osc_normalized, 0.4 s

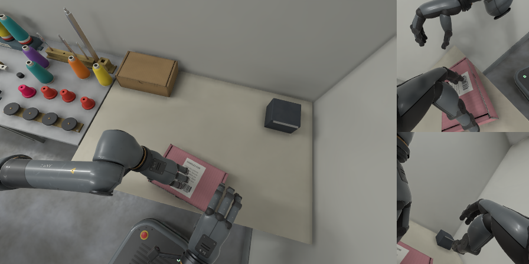R 467 -78 209, 81 -1 -59, 59 -2 81, 50, tips 17 13 124, 27 80 125, 6 80 125, -16 80 121. L 444 90 112, 4 8 -100, -24 97 7, 96, tips 17 13 122, 29 -106 123, 6 -112 125, -18 -107 122. Base. Camera 410 -21 695, 35 16 -92, 51 -86 5

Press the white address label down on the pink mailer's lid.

[0.000, 0.007, 0.002, 0.000, 0.000, 0.000, -0.05, 0.000, 0.000, 0.000, 0.000, 0.000, 0.000, 0.000, 0.000, 0.000, 0.000, 0.000, 0.000, 0.141, 0.276, 0.376, 0.000, 0.000, 0.000, -1.00, 0.000, 0.000, 0.000, 0.000, 0.000, 0.000, 0.000, 0.035, -0.001, 0.000, 0.000, 0.000, 0.001, 0.000, -0.001]
